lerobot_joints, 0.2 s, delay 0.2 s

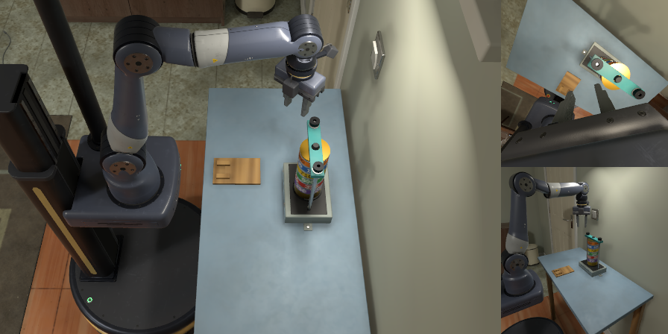R joints -7 21 65 0 93 135, 497 55 324, 1 0 -100, 78 -62 1, 40. Torso joints 428. Base. Camera 390 -737 1284, 0 54 -84, 100 1 1
{"j1.pos": -7.1, "j2.pos": 20.7, "j3.pos": 65.3, "j4.pos": 0.0, "j5.pos": 93.4, "j6.pos": 135.5, "grip.pos": 36, "t1.pos": 427.8, "forward.pos": 0.0, "left.pos": 0.0, "turn_left.pos": 0.0}

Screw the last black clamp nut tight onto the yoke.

{"j1.pos": -8.2, "j2.pos": 12.2, "j3.pos": 75.3, "j4.pos": 0.0, "j5.pos": 92.2, "j6.pos": 136.5, "grip.pos": 36, "t1.pos": 427.7, "forward.pos": 0.0, "left.pos": 0.0, "turn_left.pos": 0.0}
